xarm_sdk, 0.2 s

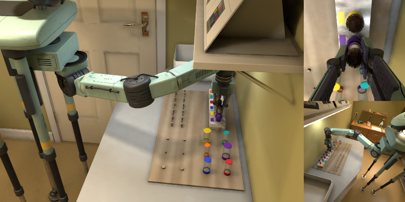R 832 38 105, 0 1 -100, 100 2 0, 21. Base. Camera 735 -1012 868, -15 81 -57, 99 16 -3
arm.set_servo_cartesian([831.8, 38.3, 104.6, -180.0, -0.3, 90.9])
arm.set_gripper_position(149)
base.move(0.0, 0.0, 0.0)

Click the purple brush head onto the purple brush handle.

arm.set_servo_cartesian([831.8, 38.3, 97.6, -179.9, -0.3, 90.9])
arm.set_gripper_position(93)
